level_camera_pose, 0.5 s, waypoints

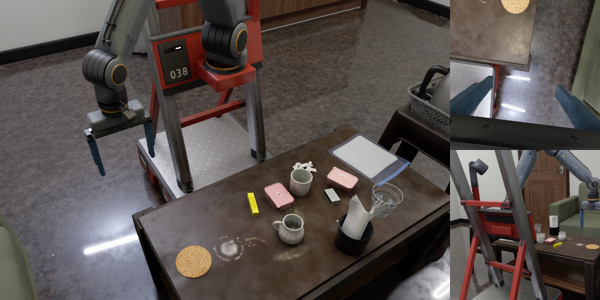R -260 657 706, 0 100 0, -86 0 -52, 128. Camera 886, 0 66 75, 100 -1 0
R435664426500600500414500448128

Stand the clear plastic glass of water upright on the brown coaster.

R441665427500600500414500448100
